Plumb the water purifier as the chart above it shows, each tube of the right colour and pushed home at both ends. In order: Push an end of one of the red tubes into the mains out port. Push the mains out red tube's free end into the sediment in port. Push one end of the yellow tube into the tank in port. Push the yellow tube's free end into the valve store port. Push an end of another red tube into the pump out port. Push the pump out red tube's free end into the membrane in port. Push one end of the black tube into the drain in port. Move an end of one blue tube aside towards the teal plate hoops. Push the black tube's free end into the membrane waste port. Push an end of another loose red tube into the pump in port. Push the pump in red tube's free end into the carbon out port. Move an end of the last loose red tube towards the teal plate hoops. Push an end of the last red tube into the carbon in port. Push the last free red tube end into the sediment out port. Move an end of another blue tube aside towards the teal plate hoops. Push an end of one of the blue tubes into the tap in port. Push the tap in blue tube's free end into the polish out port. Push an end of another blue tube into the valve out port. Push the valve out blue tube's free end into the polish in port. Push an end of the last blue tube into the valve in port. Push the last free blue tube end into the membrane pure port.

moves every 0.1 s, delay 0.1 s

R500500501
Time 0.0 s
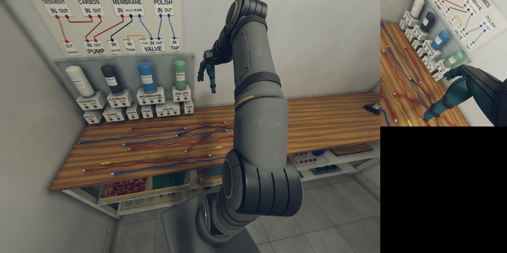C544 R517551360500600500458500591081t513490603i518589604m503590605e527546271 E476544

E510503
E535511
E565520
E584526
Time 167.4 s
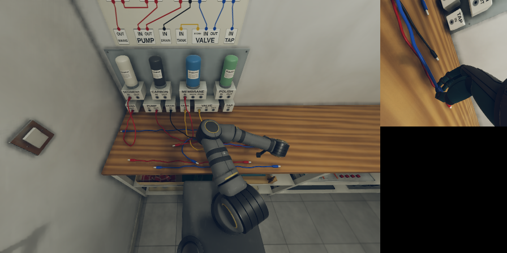C552 R611663343539592501499500600009t511528604i521549606m505550605e517602324 E500552

B501461500
B500472500
B500484500
hold
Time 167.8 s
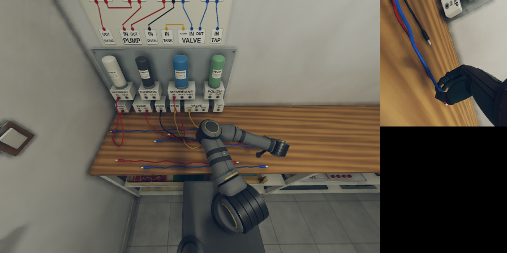C552 R611664343538592501499500600009t511528604i521549606m505551605e519602324 E500552

hold
hold
hold
hold
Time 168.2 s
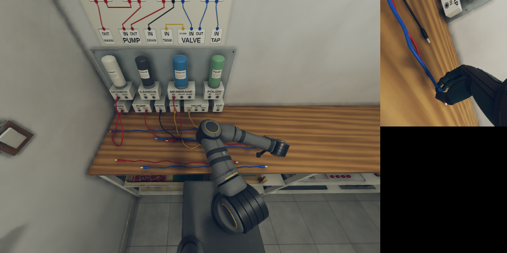C552 R611663343539592501499500600009t510528604i521549606m505551605e521602324 E500552

R511500500501500500500
R522500499502500500500
R537500498503500500500
R547500497504500500500e549505509
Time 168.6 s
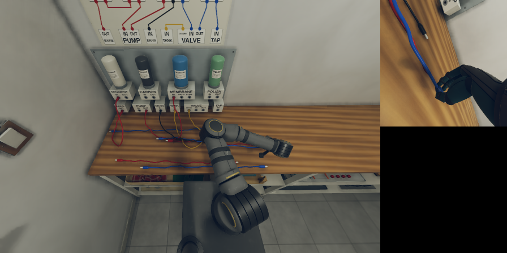C552 R616663342539592502499498600009t510528604i521549606m505551605e524602325 E500552

R554500497505500500500e557508506
R558500497505500500500e559508502
R559499497505500500500t502514495m500494498e559507497
R560499496505500500500t503516494i497490496m500493497e558508492
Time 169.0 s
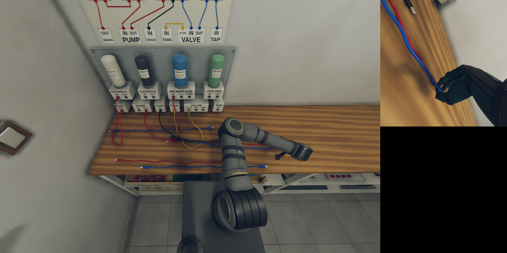C552 R636663342538592507499493600009t510528604i521549606m505551605e544604327 E500552

R560500496505500500500t503518492i497489495m500492496
R560500497505500500500t503519492i497488495
R559500497505500500500
R558501497506500499500e554509471
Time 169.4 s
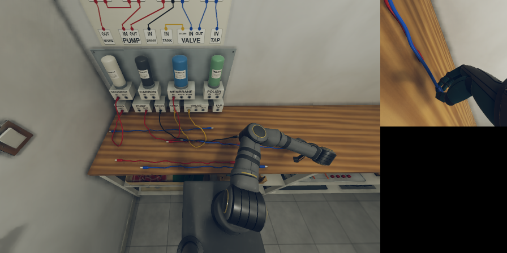C552 R659663341537592513499487599009t510529603i520549605m505550605e566607323 E500552

R555503497505500499500
R550508498504500499500
R539514499503500500500
R528520499
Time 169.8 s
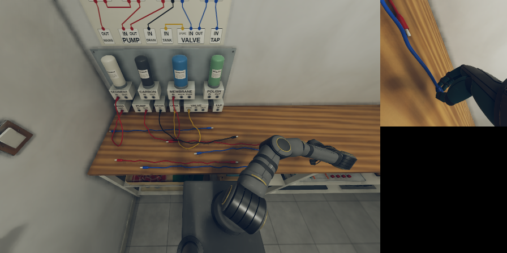C552 R679665340538591518498481598009t510529603i520549605m505550605e586610311 E500552

R518522500
R513520501
R507513501
Rt503512496i499491497m500495498
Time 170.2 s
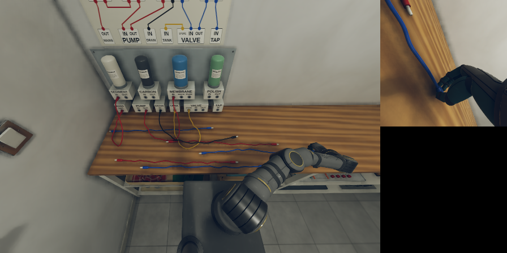C552 R686673340537591519498480598009t510529603i520549605m505550605e595616300 E500552

hold
hold
hold
R500500500t502510497i498494498m499496499
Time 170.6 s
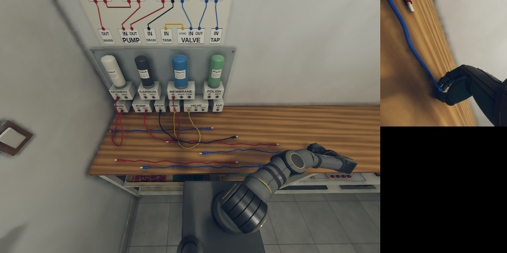C552 R686674340538591519498480598009t510528604i521549606m506550605e596617298 E500552

R501500499t501503499i499498499m500499499
Rt500499500i500501500m500501500
R500498499t500499500i500501500m500501500
R497489499t500498500i500502500m500502500
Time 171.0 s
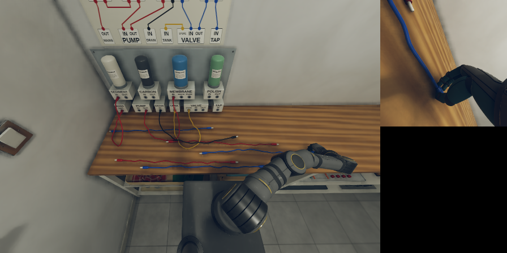C552 R686674340538591519498480598012t510527604i521550606m506551605e596618298 E500552

R493479498500499500500t500498500i500502500m500503500
R484474500500494500500t500494500i500507500m500506500
R473475504500488500500t501495500i500507499e487487519
R460481509500484500500t502496500m500504500e479489525
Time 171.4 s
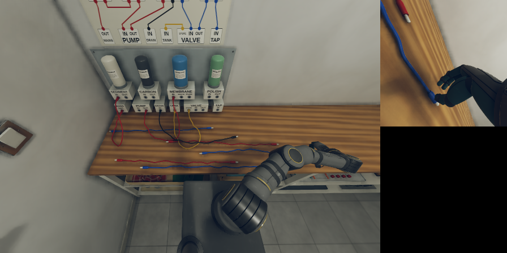C552 R683667339537591521494480598020t510523604i521555606m506556605e594614302 E500552

R451486512500483500500e473491529
R443492515500488500500i499501500
R440495516500493500500
R437498517
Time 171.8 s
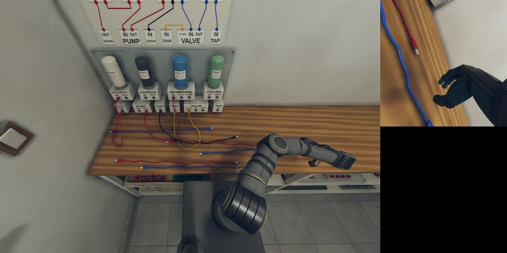C552 R664663344533590527477480595026t512520604i520559605m506558605e584611313 E500552

R437499517e445490529
R437499517e442493524
R437499517
R438498516
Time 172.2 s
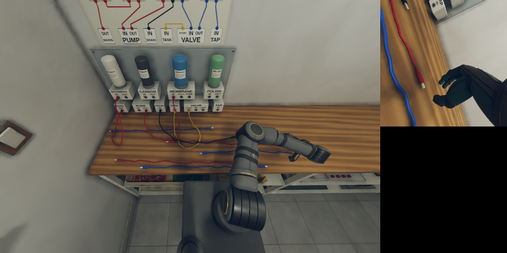C552 R641661350533590528475479595026t512520604i520559605m506558605e563606324 E500552

R438499516e439491507
R438498516
R438498517
R438498517e440489490
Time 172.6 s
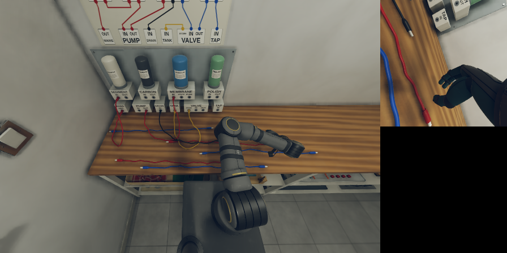C552 R618661355533590528475480595026t512520604i520559605m506558605e540602327 E500552

R439499516e440489484
R439499516e443491479
R440501516e445490474
R445505515e454494474
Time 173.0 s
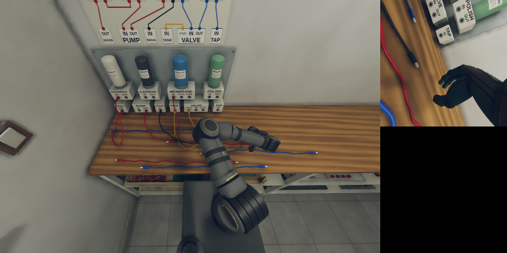C552 R595660361533590528475480595026t512520604i520559605m506558605e518598322 E500552

R451511513e462497475
R462514510e474502481
R473514507
R486510504
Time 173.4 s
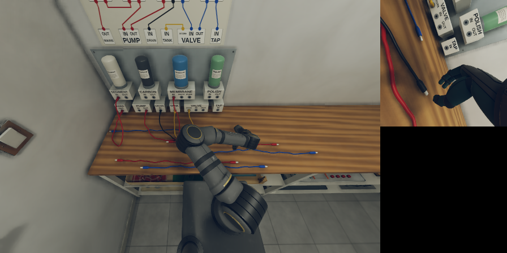C552 R577664366532590528475480595026t512520604i520559605m506558605e502596313 E500552

hold
hold
hold
R498506499t501501500i500498500m500498500
R496513498t501502500i500499500m500499500
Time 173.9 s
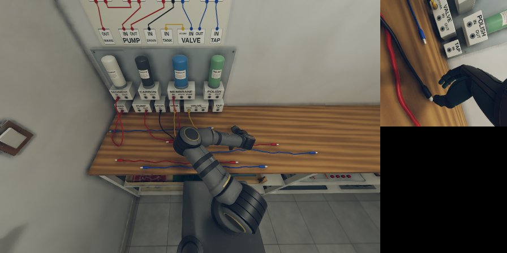C552 R575666366532590528475480595026t512520604i520559605m506558605e500597311 E500552

R495517498500501500500t501509499i500496500m500496499
R496518499t500501500i500501500m500499500
R498516499t501507499i500496500m500495499
R500512499t500497501i500501500m500501501
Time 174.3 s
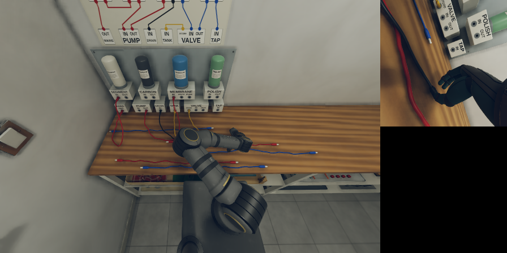C552 R573672366533590528476480595018t513525603i520556605m506556604e499599311 E500552

R500507500
Rt500495501i500501500
Rt500494501
Rt501493502
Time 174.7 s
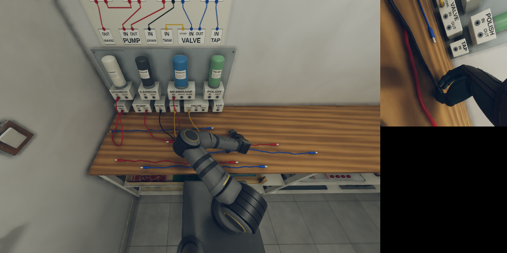C552 R573674366533590528476480595017t512527603i520557605m506556605e499601311 E500552

Rt501492502
Rt501497502i500498500m500497500
Rt501501501i500496500m500495500
Rm500494500
Rt501502501i500496500m500494500
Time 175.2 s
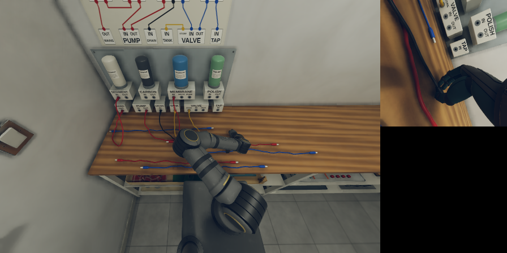C552 R573674366533590527476480595014t512527604i520554605m506553606e499601311 E500552

Rt501498500i500496500m500499499
Rt501499500i500501500m500498499
Rt502507498i499497499m499495498
Rt503515495i499494497m499491496
Rt504520492i499490496m499489495
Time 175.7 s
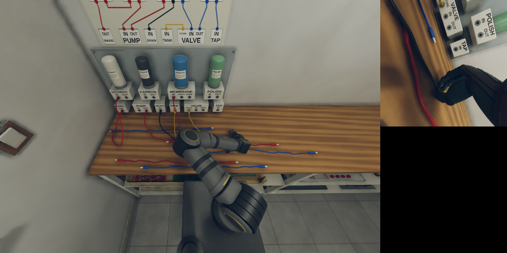C552 R573674366533590528476480595011t511528604i520552605m505551605e499601311 E500552

Rt504519493i499491497
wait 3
R499491501e498496497
R495479503499498500500e493489492
R487464508499493499500t502515495i499492498m500492497e493479488
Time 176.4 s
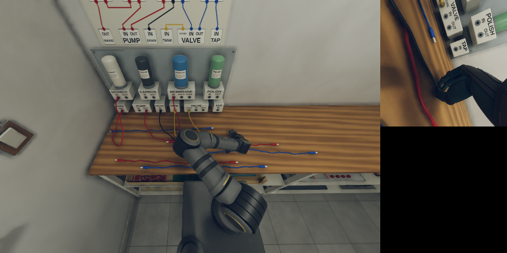C552 R573674366533590527476480595009t512530604i520552605m505550605e499601311 E500552

R480455513498487499500t501512496i499494498m500494498e492474486
R475450517498483498500e496473486
R473448518498481498500e496475486
R472447518498480498500e498477487
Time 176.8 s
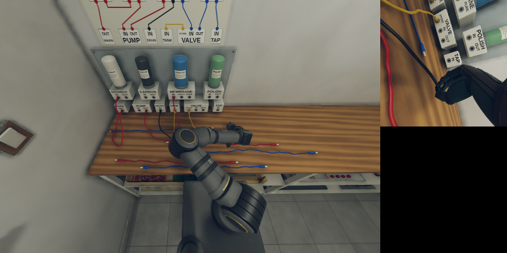C552 R566659370530590530463482591009t512529604i520552605m506550605e496592306 E500552

R471446518498480498500t502514495i499493498m499492497e500479489
R471447519498480498500t502516493i498492497m499491496e502481491
R470448519498480498500t502518493i498490497e504483493
R466454519498479497500e504486495
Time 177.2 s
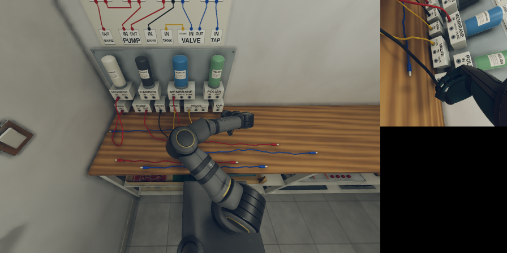C552 R555639377525590535440486579009t512530604i520552605m505550605e496584301 E500552

R461460518499478497500e503489495
R455471517499478497500e501493496
R450482516499478498500e498498496
R445493515499479497500
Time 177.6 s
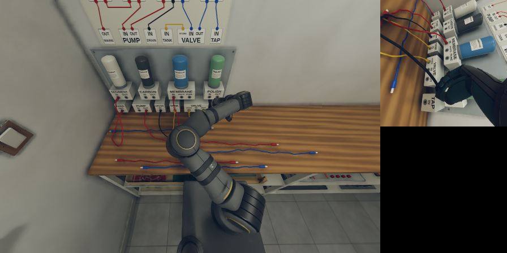C552 R540623383518590539420491560009t512530604i519552605m505550605e497580299 E500552

R441501513500479497500
R440505513500479497500t501515494i499492497m500493497
R440506512500479497500t501512496i499494498m500494498e495508500
R440506513500479497500t501513495i499493497e497510503
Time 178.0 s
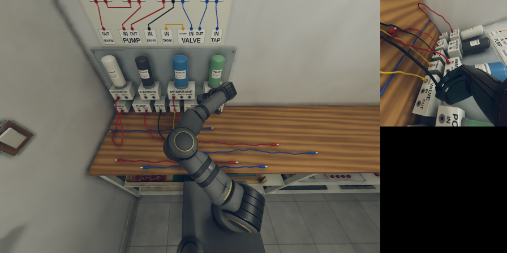C552 R518622389511590542407495536009t512530604i519552605m505550605e495581297 E500552

R441507513500479498500t501512496i499494498e499512507
R448509516500482498500t501513495i499493497
R458511519500485499500t502515494i499492497m500492496
R474512523500491499500t502517493i499491497m499491496
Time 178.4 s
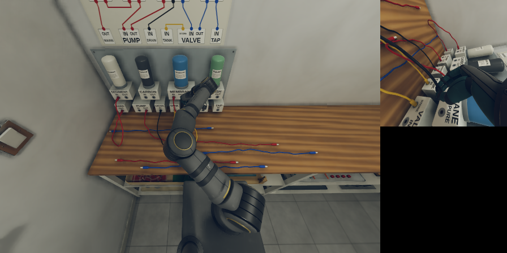C552 R495625393504590543401499510009t511530604i519552605m505550605e495585300 E500552

R488513525t502518493i499491497
R497513524m499491496
R500511521501500501500
R501506513
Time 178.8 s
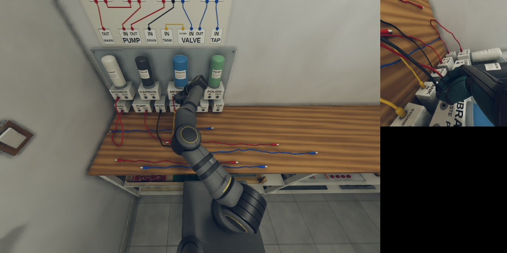C552 R488630402501590543400501502009t511530604i520551605m505550605e499589307 E500552

R502502506
Rt502512496i499494498m500494498
hold
hold
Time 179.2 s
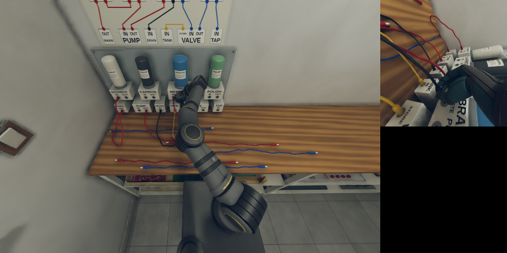C552 R488632406501590544400500502009t511530604i520551605m505550605e502591310 E500552

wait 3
R502499499
hold
hold
R501499500
hold
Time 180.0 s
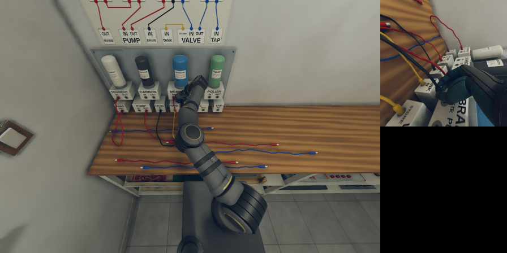C552 R488632405501590544400500502009t511529604i520551605m506551606e501591310 E500552

R501499500500499500500
R501499501500498500500
R501499502500497500500
R501500503500496500500
R501500503500496500500
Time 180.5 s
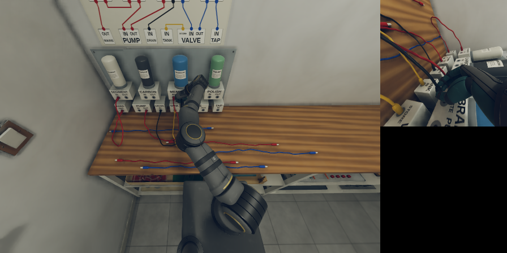C552 R488632406500590544400500499009t511529604i520551605m506551606e502591311 E500552

R501499503
R501499504
R500499505
R501500505
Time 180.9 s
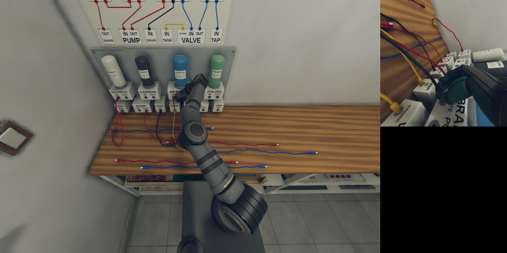C552 R488632407499590544400500496009t511529604i520551605m506551606e505592313 E500552

hold
hold
hold
R501499503t502516494i498492497m499493497
R501499505i498491497
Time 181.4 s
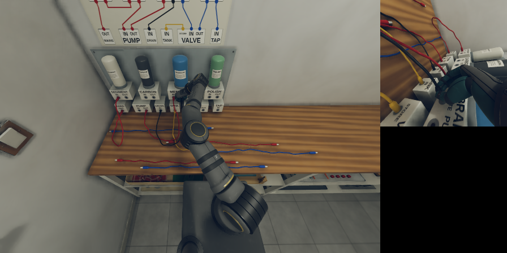C552 R488632408499590544400500496009t512529604i520552605m506550605e506592314 E500552

R501500506t502519492i498489496m499491496
R502501507t502522491i498488496m500489496
R502501507t502524490i498486495m500488495
R503501507t501525488m499488494
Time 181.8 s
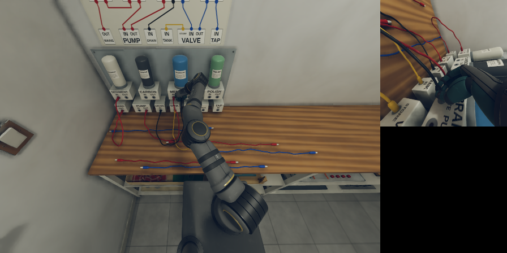C552 R488631410498590544400500496008t513530603i520552605m505550605e508593316 E500552

Rt502524489i498485494
hold
hold
hold
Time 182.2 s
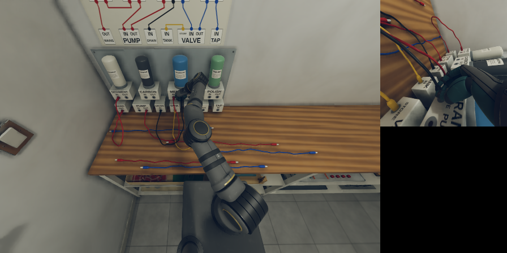C552 R488631411498590544400500496008t513530604i520552605m505550606e509593317 E500552

R502501503
R502501502t500513495i498492497m500493497
R502499500t500501500i500499500m500499500
R502499497502501500500t500499500i500501500m500501500
R501501493503501500500t500499500i500502500m500502500
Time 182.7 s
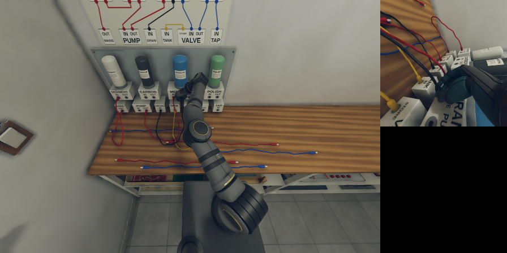C552 R488631410498590544400500496009t512530604i520552605m505550606e508593316 E500552

R501503489505501500500t500498500i500502500m500502500
R500503486505501500500t500498500i500503500m500503500
R500504486505501500500t500496500i500503500m500504500
R500504487504501500500i500501500
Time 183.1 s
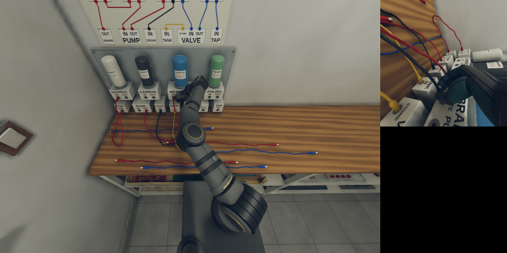C552 R488632407499587549400500497015t512527604i521555606m505553606e502591310 E500552

R501503490503501500500e487501488
Rt501498500
R501500498501500500500m500500499
R501500500
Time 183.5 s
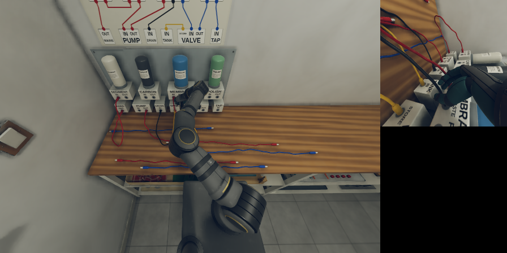C552 R488633403499585553400500499020t512524604i521556606m505556606e497591306 E500552

Ri499500500
hold
Rt500504501i500494500m500496501
hold
Rt500504500i500494500m500495500
Rt500506500i500495500m500494500
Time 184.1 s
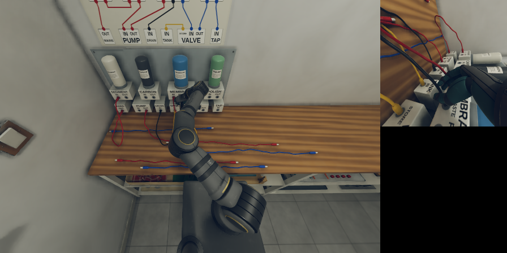C552 R488634403499585553400500498015t513525605i520552606m505553606e497591305 E500552

Rt500507498i499496499m500496498
Rt502523490i498488495m500489494
Rt500503499i500497499m500498499
Rt501512496i499494498m500493498
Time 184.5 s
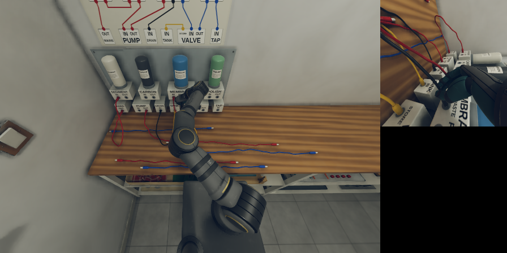C552 R488634403499585553400500498003t513532604i520546605m505549605e497591305 E500552

Rt503523489i497489495m499488494
Rt504531483i496484493m499484491
R501499502t503528485i497487494m498486492
R501499504t503525487i498489495m499487493
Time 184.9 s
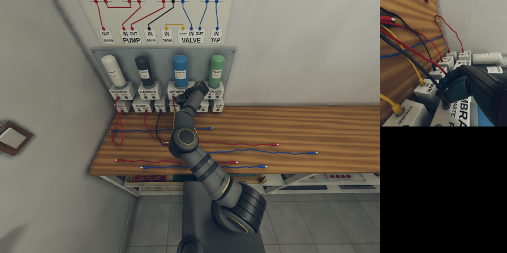C552 R488634403499585553400500498001t513532604i519544604m505548605e497591305 E500552

R502498507t504522490i498491496m502488495
R504499510t504520491m503489495
R504500511t503519492i498493497m501489495
R504501512t502516494i498494498m499490496
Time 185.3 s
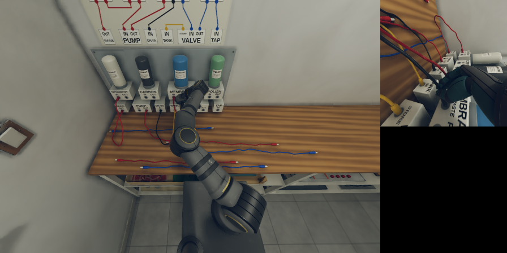C552 R488633405499585553400500498001t513533603i520543604m505549605e498591307 E500552

R504501513t501513495i499495498m499491496
R504501514t501511496i499496499m499492497
R504501514t501509497m499493497
hold
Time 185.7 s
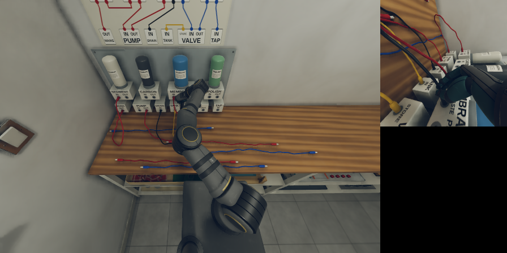C552 R488633407499585552400500497002t513533604i520545605m506549605e500592310 E500552

Rt501511496
Rt501512496i498494498m498492497
Rt501513495i498493497m498491497
Rt501514495
R503500507t501512495i499495497m499493497
R503499501t500502499i500503500m499499499
R502499498t499491501i500511501m500507500
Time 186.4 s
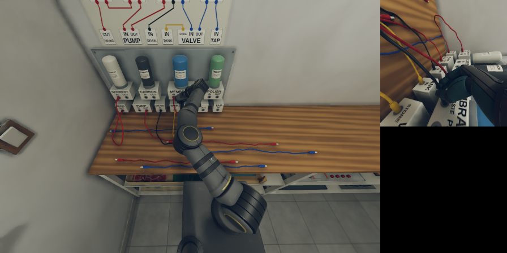C552 R488633407498585552400500497002t514533603i520545605m506549605e500592310 E500552

Rt499487501i500513500m500509500
R501493497t499486501i500511500m499510500
R501483494t500492501i500505500m499505501
R497476485498503501500t500497500
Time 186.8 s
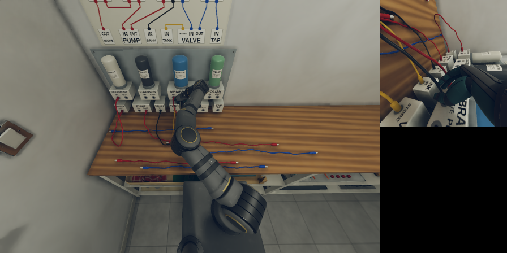C552 R488633405499585553400500498022t513523604i520557605m506557605e498591307 E500552

R491475472495508502500
R485480461492512502500t500501500m500499500e476486463
R482486456490515503500e475489458
R483492461490514503500
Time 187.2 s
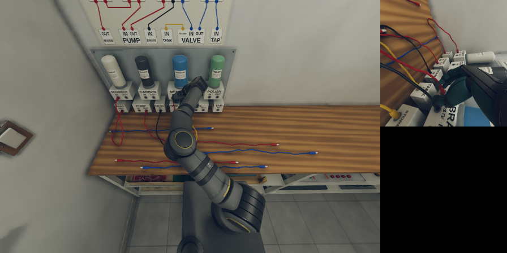C552 R485624396502587549400498507027t513520604i520559605m505559606e493585298 E500552

R487495470492511502500
R492497481494507501500
R497498491497504501500
hold
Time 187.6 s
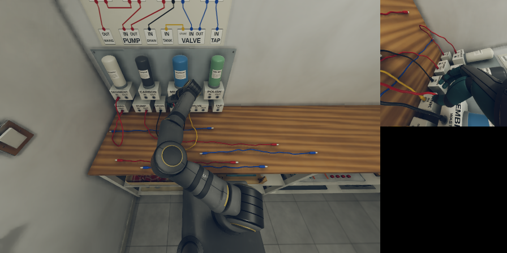C552 R480622383506592539402497522026t513520605i520558605m505559606e487583286 E500552

hold
hold
B500503500
B500513500
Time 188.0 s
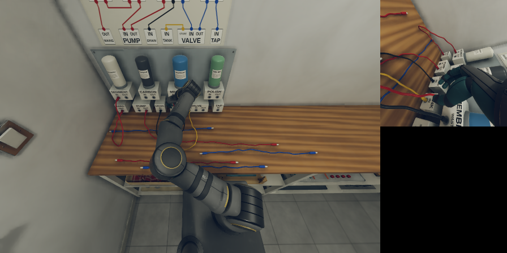C552 R480622382506592538403497523026t513520605i520558605m505559606e487582285 E500552

B500527500
B500541500
B500551500
R498500500 B499558500
